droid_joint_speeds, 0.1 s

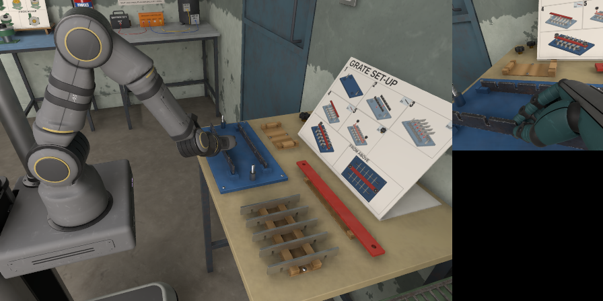R joints 6 19 7 134 118 38 -86, 459 146 907, 3 77 -63, 100 -8 -6, 0, tips 12 33 105, 20 44 105, 5 46 105. Torso joints 524. Base. Camera 260 -592 1408, 23 79 -57, 96 -28 -1

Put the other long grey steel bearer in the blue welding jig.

[-0.02, 0.11, -0.01, -0.04, 0.08, 0.03, -0.10, 1.00, 0.000, 0.000, 0.000, 0.000, 0.000, 0.000, 0.000, 0.000, 0.000, 0.000, 0.000, 0.000, 0.00]
